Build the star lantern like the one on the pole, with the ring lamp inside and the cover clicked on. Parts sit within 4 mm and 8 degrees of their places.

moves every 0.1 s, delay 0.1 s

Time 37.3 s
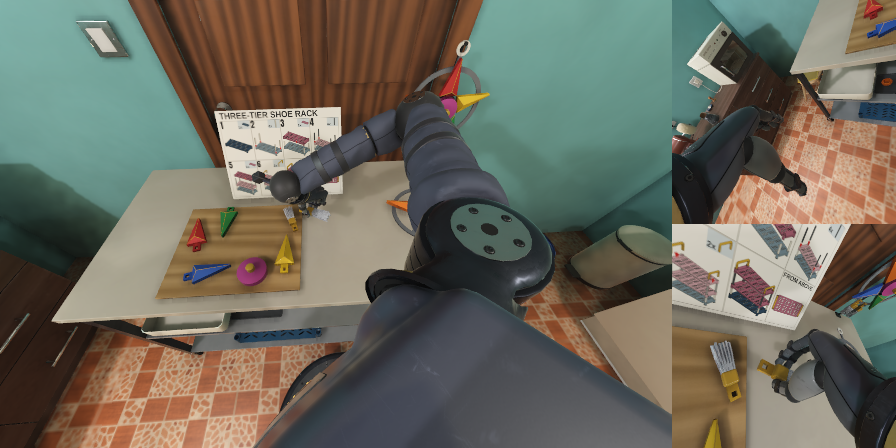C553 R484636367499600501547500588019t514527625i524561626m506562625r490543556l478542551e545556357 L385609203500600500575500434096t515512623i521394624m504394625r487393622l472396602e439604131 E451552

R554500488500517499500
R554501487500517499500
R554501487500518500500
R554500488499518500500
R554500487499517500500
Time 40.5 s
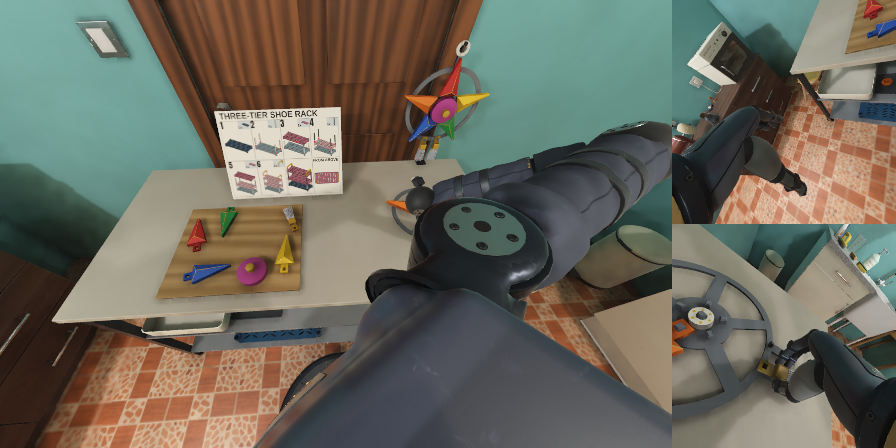C553 R580648345501600501600499495019t514527625i524561626m506562625r490543556l478542551e606548317 L385609203500600500576500434096t515512623i521394624m504394625r487393622l472396602e439604131 E451552

R500505500
R500505500
R500505500
R500504500
Re497498504
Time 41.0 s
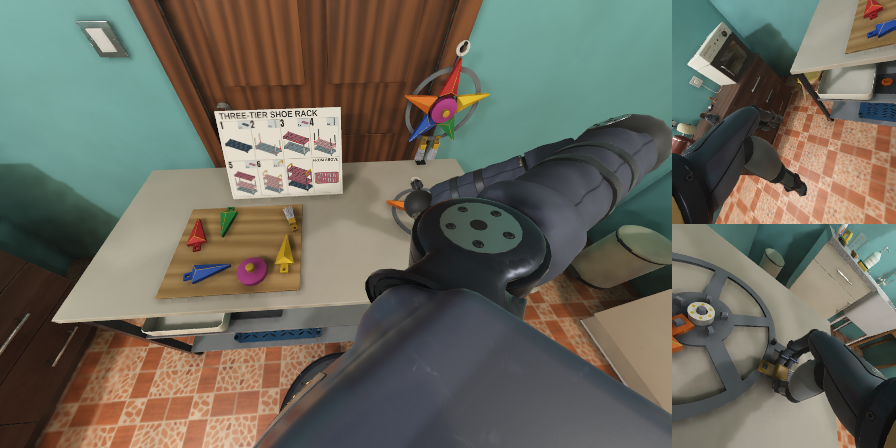C553 R580651345501600501600499495019t514527625i524561625m506563625r490543556l478542551e604548319 L385608203500600500576500434096t515512623i521394624m504394625r487393622l472396602e439604131 E451552

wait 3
R500501500t501507498i499496499m500498499
R500502500t501500500i500499500m500499500
Rt500498500i500502500m500501500
Rt500497500i500503500m500503500
Rt500497500i500504500m500504500
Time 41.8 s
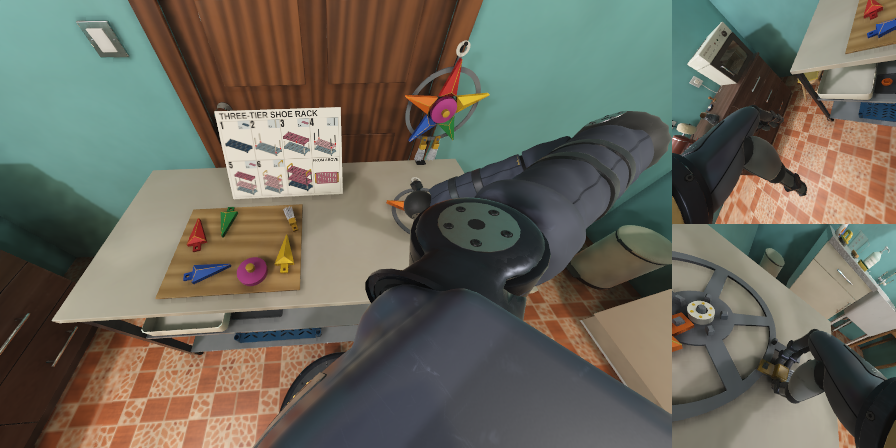C553 R580651345501600501600499495023t514525625i524562626m506564625r490543556l478542551e604548320 L385609203500600500575500434096t515512623i521394624m504394625r487393622l472396602e439604131 E451552

Rt500493500i500510500m500508500r500499502l500499501
Rt501487500i500517500m500515500r500498505l501498505
R500498500t501480500i500523500m500522500r500499504l500499504
R500490500t500485500r500498506l501498504
R499479500r500499505l501499504
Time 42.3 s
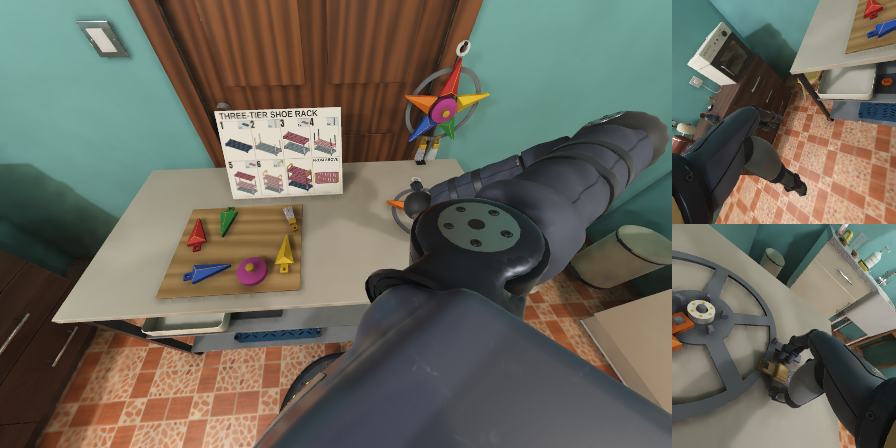C553 R580651345501600501600499495061t515508625i524584626m506584625r490542560l478540555e604547319 L385609203500600500576500434096t515512623i521394624m504394625r487393622l472396602e439604131 E451552

R492470500500498500500l501499504
R481467500500494500500r500500502
R465475500500489500500r500500502e497504506
R452487501500485500500t501500500
R445496501500484500500
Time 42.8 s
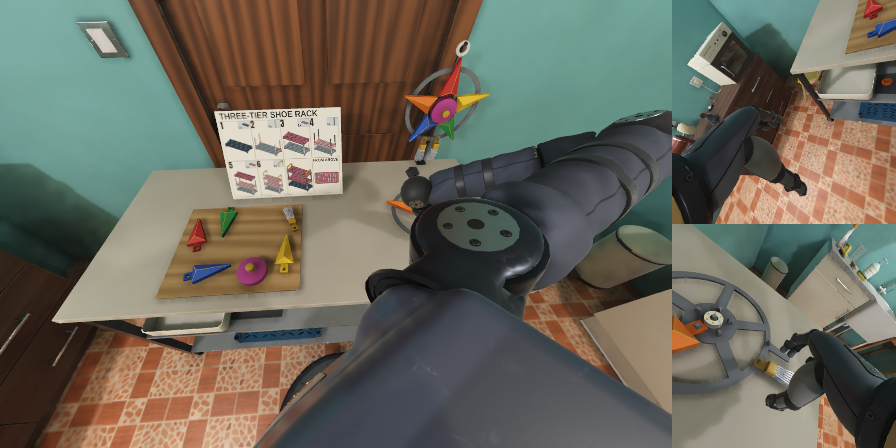C553 R569637345500600501600500507071t514503625i524590626m506590625r490541566l479539559e604547320 L385608203500600500576500434096t515512623i521394624m504394625r487393622l472396602e439604131 E451552

R445499500500484500500
R445500499500483500500
R445500498500483500500
R445500498500483500500
R445500498500483500500
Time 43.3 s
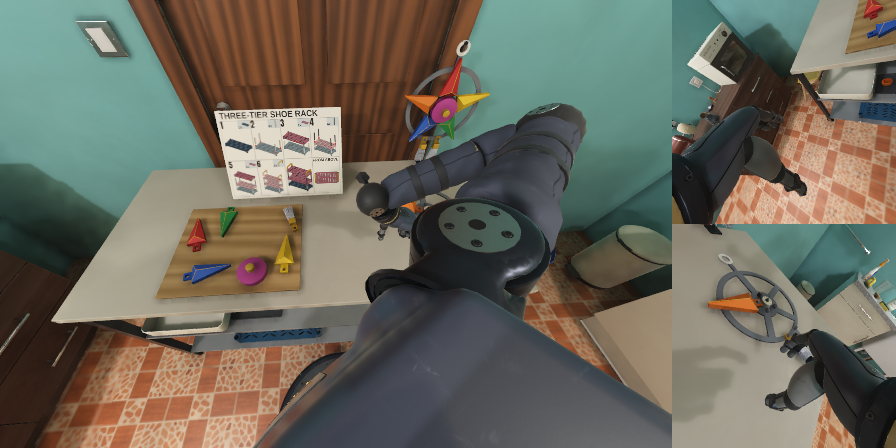C553 R540636344500600501593499537071t515503625i524590626m506590625r490541566l479539559e583554342 L385608203500600500576500434096t515512623i521394624m504394625r487393622l472396602e439604131 E451552

R445500497499483501500e450510529
R445500496499483501500e448506526
R446500495500483500500
R446500495500483500500
R446500494500483500500
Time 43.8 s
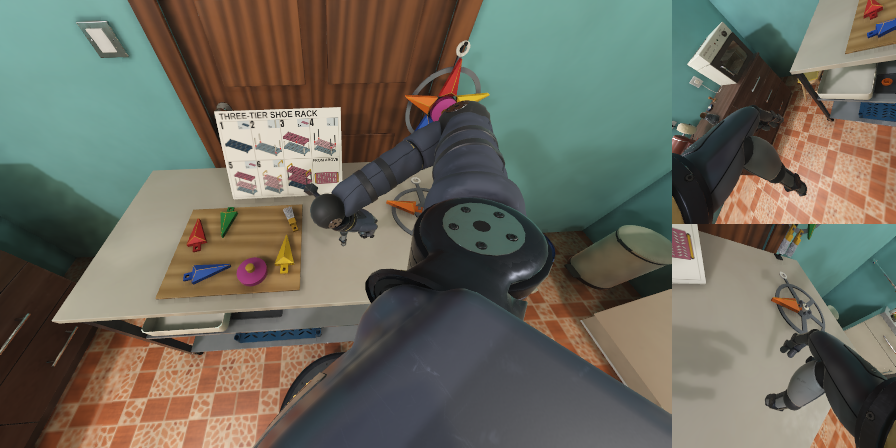C553 R511636343500600501577499564071t515503625i524590626m506590625r490541566l479539559e555559355 L385609203500600500576500434096t515512623i521394624m504394625r487393622l472396602e439604131 E451552

R446500494500483501500
R446500493500483501500
R446499492500483500500e445494502
R446499492500483500500e446490499
R446499492500483500500e452493496
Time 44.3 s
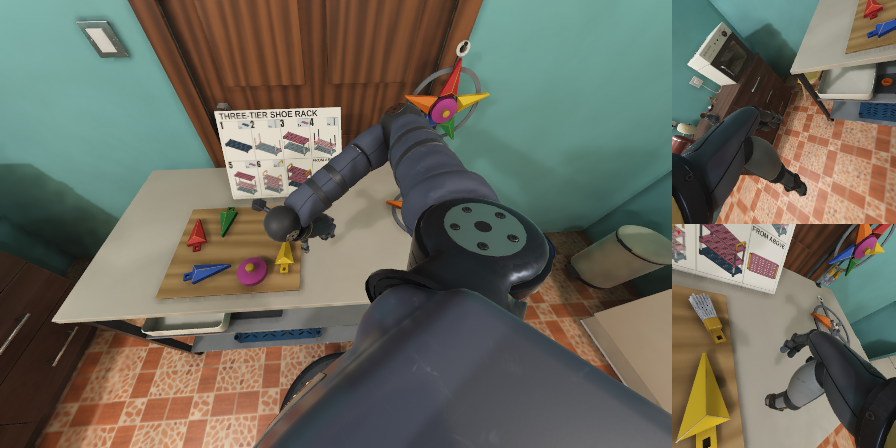C553 R481636339500600501553499585071t515503625i524590626m506590625r490541566l479539559e526559357 L385608203500600500576500434096t515512623i521394624m504394625r487393622l472396602e439604131 E451552

R446500491500483501500
R447500490500484501500
R447500489500484501500
R446500489500483500500
R446499488500483500500
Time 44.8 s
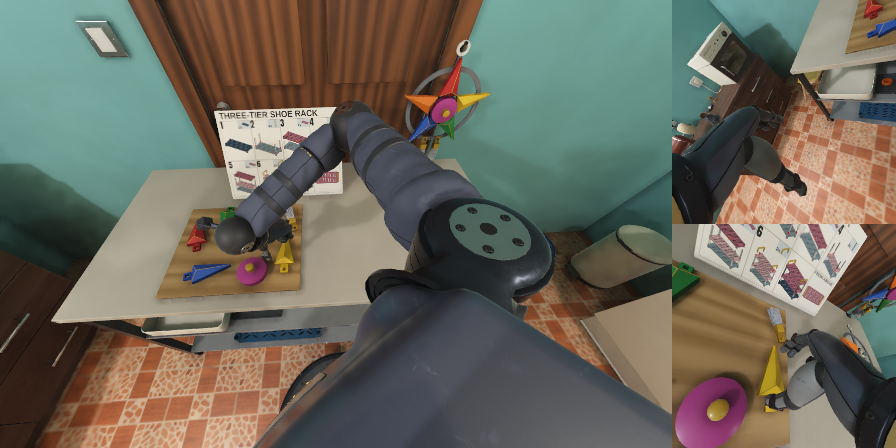C553 R453636334500600501526499597071t515503625i524590626m506590625r490541566l479539559e504558351 L385608203500600500576500434096t515512623i521394624m504394625r487393622l472396602e439604131 E451552

R447499488500483501500
R448499487500483501500
R448500487500483500500
R447500486500483500500
R448500486500483501500
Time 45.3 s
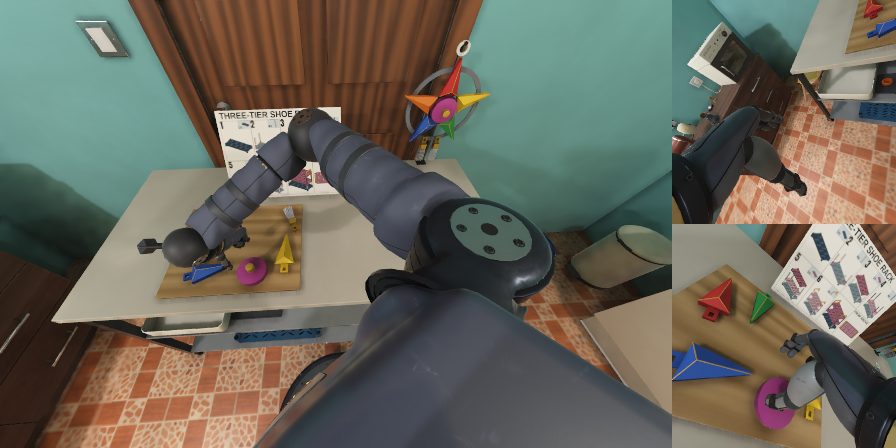C553 R424636327501600500494500600071t515503625i524590626m506590625r490541566l479539559e486558342 L385608203500600500576500434096t515512623i521394624m504394625r487393622l472396602e439604131 E451552

R454503487500485501500e478509481
R463507489500488501500
R476512493500492501500
R487513497500496501500
R495509499
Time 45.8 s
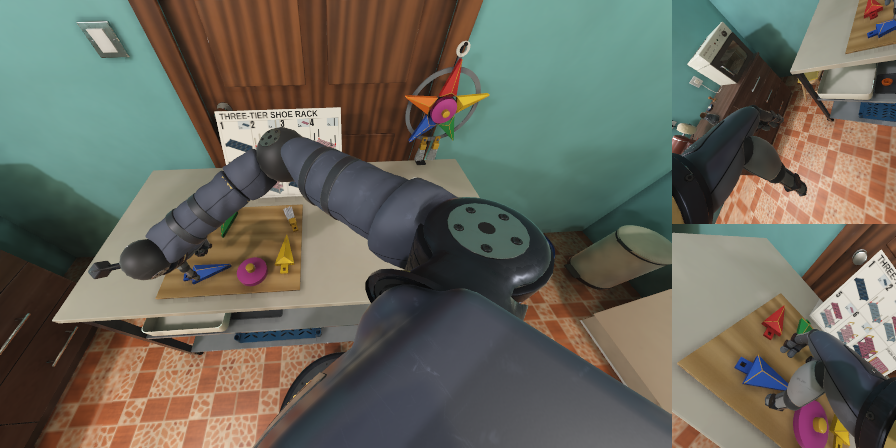C553 R405640322500600501473500596071t515503625i524590626m506590625r490541566l479539559e477563333 L385609203500600500576500434096t515512623i521394624m504394625r487393622l472396602e439604131 E451552

R499503500500499500500
hold
R501500500
hold
hold
R501508499499500500500t500503500i500497500m500496500
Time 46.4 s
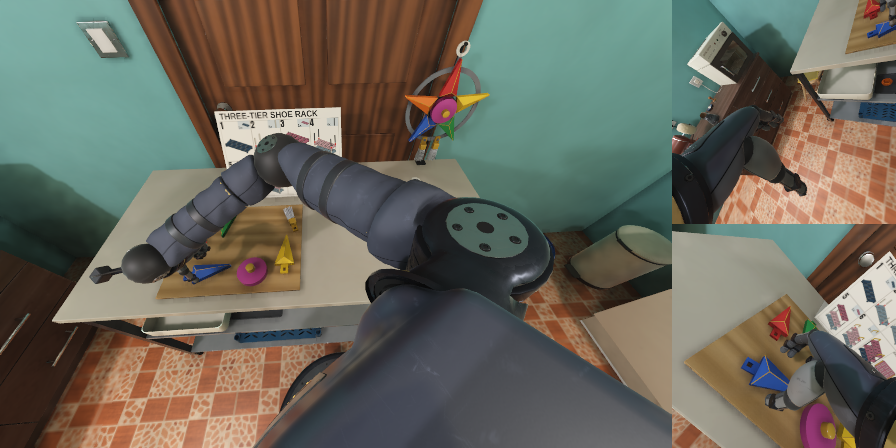C553 R404641321500600501471499596071t515503625i524590626m506590625r490541566l479539559e477563333 L385609203500600500576500434096t515512623i521394624m504394625r487393622l472396602e439604131 E451552

R501516498t500504500m500495500
R500519499i500497500m500495500
R500516499t500504500i500497500m500495500
R500511500i500496500m500495500
R500507500t500504500m500495500
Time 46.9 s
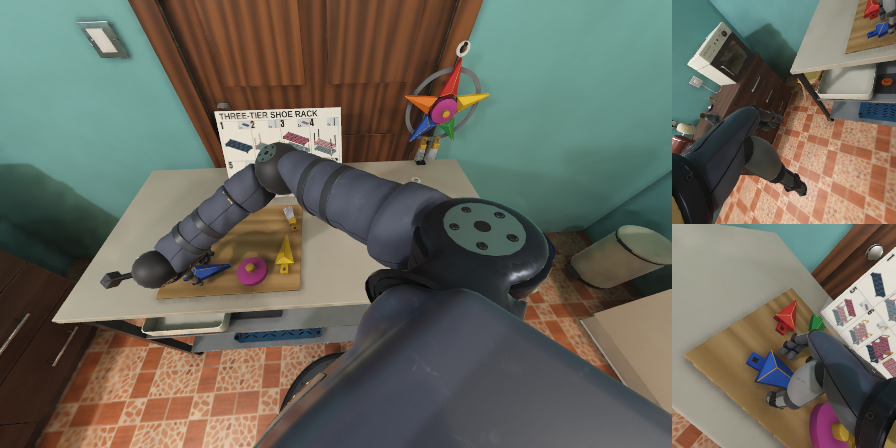C553 R404648321500600500471500596062t515507625i524586626m506584625r490541566l479539559e477567332 L385609203500600500576500434096t515512623i521394624m504394625r487393622l472396602e439604131 E451552

Rt500503500i500496500m500495500
Rt500504500i500496500m500495500
Rt500504500i500496500m500495500
Rt500504500i500495500m500495500
Rt500504500i500495500m500495500
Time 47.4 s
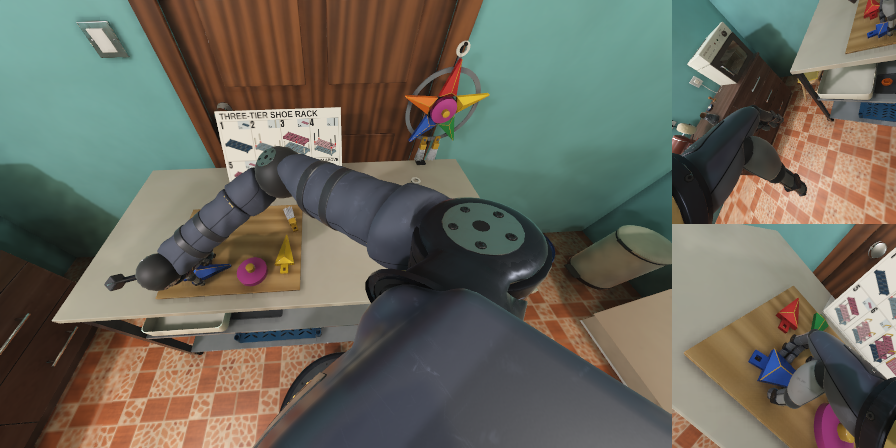C553 R404650321500600500471500596049t515513625i524579626m506575625r490541566l479539559e476568331 L385609203500600500575500434096t515512623i521394624m504394625r487393622l472396602e439604131 E451552

Rt500504500i500494500m500495500
Rt500504500i500494500m500495500
Rt499500500i500498500m500495500
Rt500505499i500497499m500499499r500500499
Rt501511499i499496499m500498499r500500497l500501498
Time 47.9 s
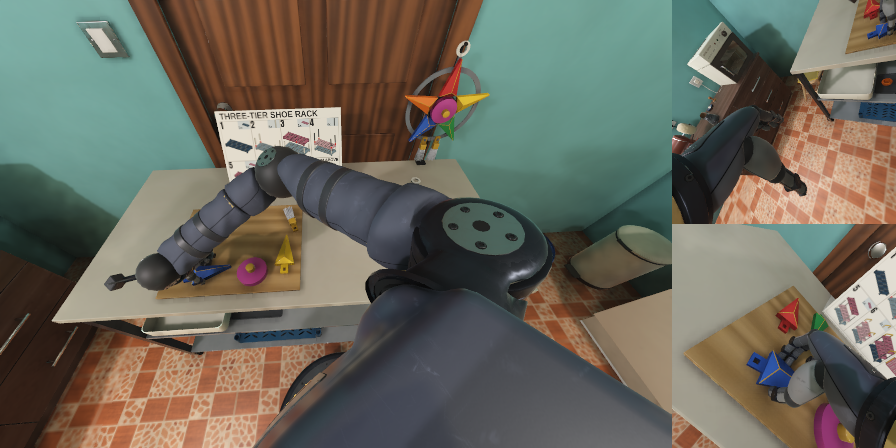C553 R404650321500600500471500596042t515515625i524574626m506569626r490541566l479539559e476568331 L385609203500600500575500434096t515512623i521394624m504394625r487393622l472396602e439604131 E451552

Rt501516497i499494498m500496498l501500497
Ri499494499r500500497l501500497
Rt501514498i500492499m500493498r500500497l501501498
Rr500500497l501500498
R500498500i499491499r500500497l500500498
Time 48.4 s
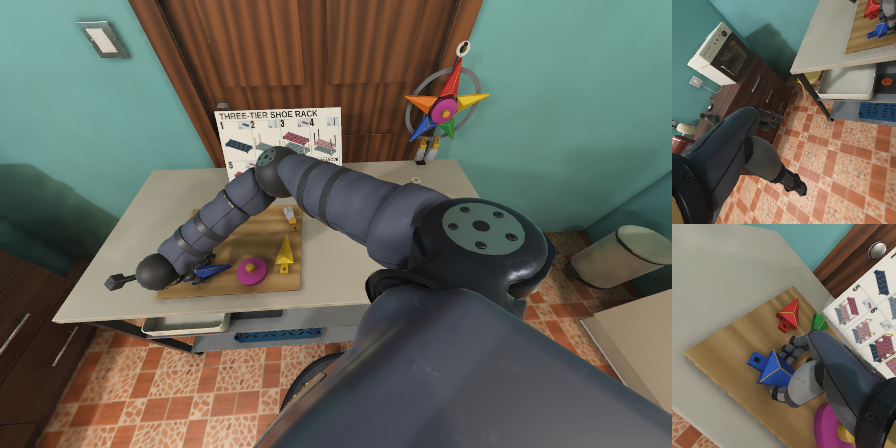C553 R404650321500600500471500596039t515517624i524574626m506570625r490541562l479540555e476568331 L385609203500600500576500434096t515512623i521394624m504394625r487393622l472396602e439604131 E451552

R501490500
R502480500500501500500r500501497l500500498
R510472502500504500500
R520469505500508500500
R532477508500513500500r500501498l500501499
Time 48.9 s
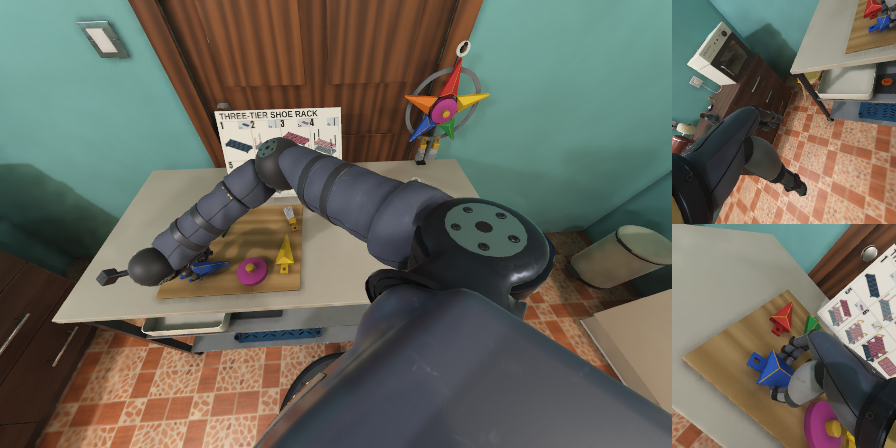C553 R407641321500600500475500597039t515517624i524573626m506569625r490541558l479539553e479562335 L385609203500600500575500434096t515512623i521394624m504394625r487393622l472396602e439604131 E451552

R540489511500517500500
R544496512500518500500
R544499512499518500500r499501499l500501499
R544501511499519499500
R545501511500519499500
